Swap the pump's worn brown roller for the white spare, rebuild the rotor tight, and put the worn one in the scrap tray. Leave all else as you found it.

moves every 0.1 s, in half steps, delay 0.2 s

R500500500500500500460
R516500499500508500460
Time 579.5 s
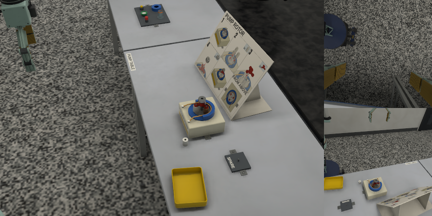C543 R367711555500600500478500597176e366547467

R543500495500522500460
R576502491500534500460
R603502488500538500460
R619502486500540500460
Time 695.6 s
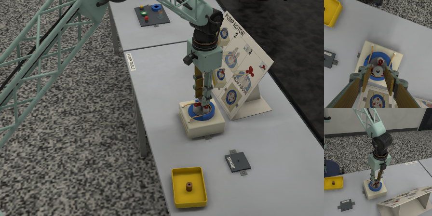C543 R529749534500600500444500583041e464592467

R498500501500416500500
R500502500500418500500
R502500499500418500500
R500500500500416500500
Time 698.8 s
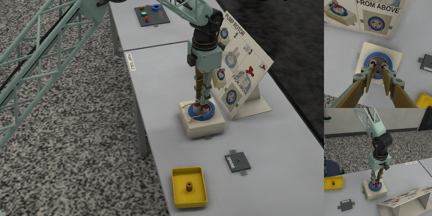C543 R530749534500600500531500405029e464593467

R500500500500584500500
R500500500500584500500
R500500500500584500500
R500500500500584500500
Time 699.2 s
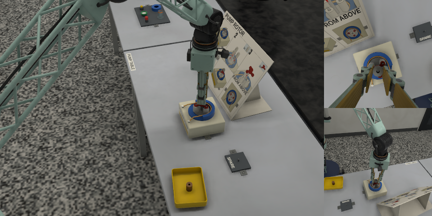C543 R530749534500600500470500405029e464593467

R500500500500584500500
R500500500500586500500
R500500500502586499500
R500500500502584499500
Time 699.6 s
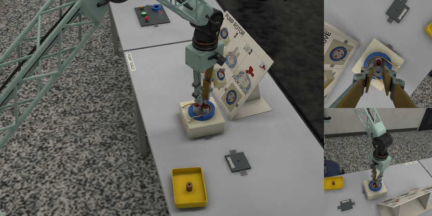C543 R530749534500600499420500440029e464593467

R500500500500584500500
R500500500500584500500
R500500500500584500500
R500500500500584500500
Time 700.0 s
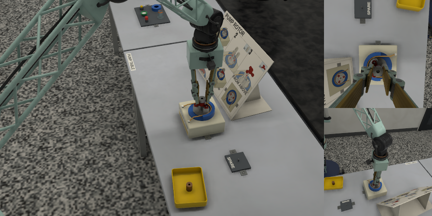C543 R529749534500600500400500506029e464593467

R500500500500586500500
R500500500500586500500
R500500500500584500500
R500500500500584500500
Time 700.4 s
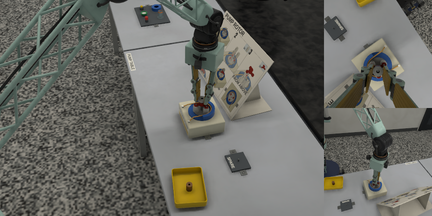C543 R529749534500600500418500557029e464593467

R500500500500584500500
R500500500500584500500
R500500500500586500500
R500500500500586500500
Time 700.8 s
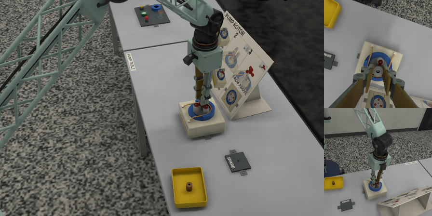C543 R529749534500600500474500597029e464593467

R500500500500584500500
R500500500500584500500
R502500499500584500500
R502500499500586500500
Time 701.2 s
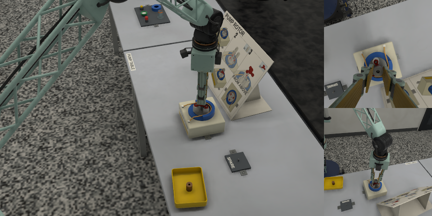C543 R529749534500600500535500594029e464593467

R500500500500586500500
R498500501500586500500
R498500501500586500500
R500500500500588500500
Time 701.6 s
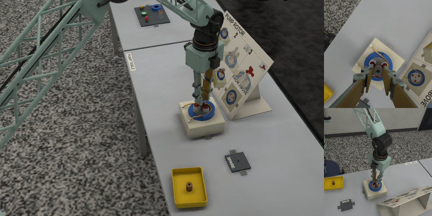C543 R530749534500600500579500562028e464593467

R501500497500586500500
R500500500500558500500
R500500500500526500500
hold
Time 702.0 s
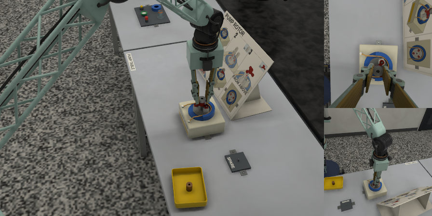C543 R529749534500600500600500499029e464593467

hold
R500500500500502500540
R500500500500502500540
R500500500500502500540
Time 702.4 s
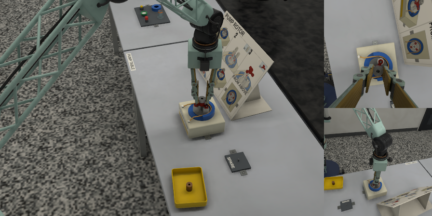C543 R529749534500600500600500495029e464593467

R500500500500502500540
R500500500500500500537
hold
hold
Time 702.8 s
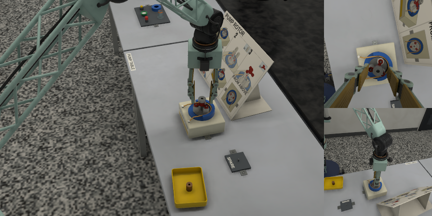C543 R529749534500600500600500494065e464593467

hold
hold
hold
R500498500
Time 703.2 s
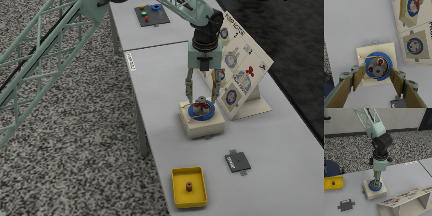C543 R529749534500600500600500494080e464593467

R500484500
R500464500
R500440500
R500424500
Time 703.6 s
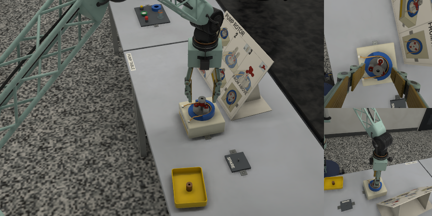C543 R529747534500600500600500494080e464592467

R500410500
R500404500
R500416500
R500438500
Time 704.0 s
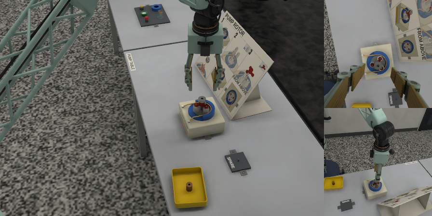C543 R529730534501600500600500494080e460584463

R501468502
R501488502
R500500500
hold
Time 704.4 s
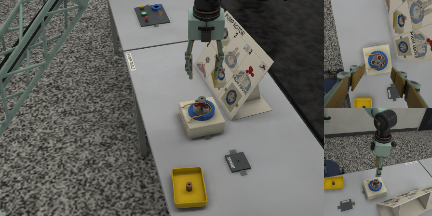C543 R529719534500600500600500494080e457578460

hold
hold
hold
hold
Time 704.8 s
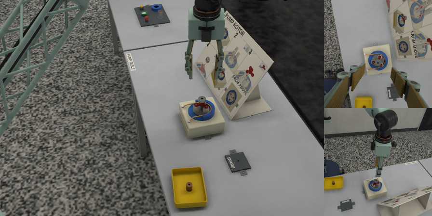C543 R529719534500600500600500494080e457578460

hold
hold
hold
hold
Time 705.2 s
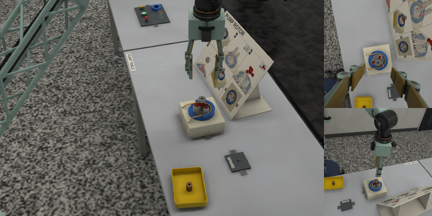C543 R529719534500600500600500494080e457578460

done
